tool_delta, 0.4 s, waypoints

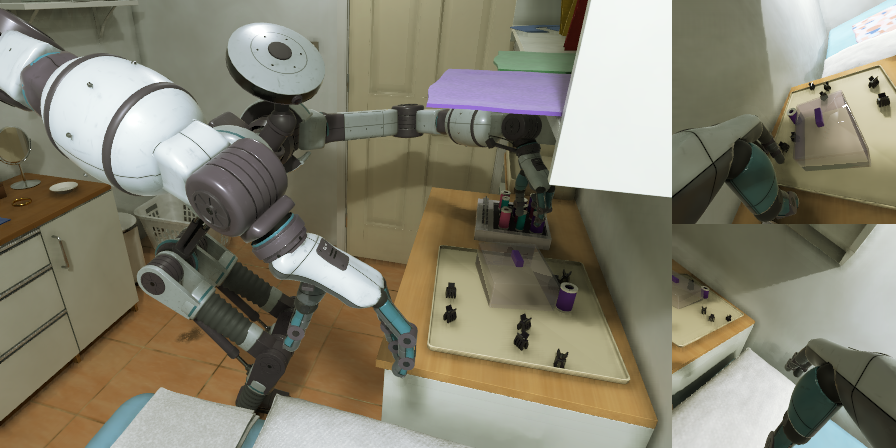R 12 411 455, 0 100 0, 98 0 -20, 119, tips 21 -14 152, 30 130 154, 6 130 155. L 542 563 1157, 0 100 -1, -34 1 94, 31, tips 21 -22 153, 21 -94 155, 9 -55 92. Base. Camera 701, 0 45 89, 100 0 0

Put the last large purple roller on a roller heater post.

R500500500500500500500 L546336502500500533499t500500500m500500500 B500500500
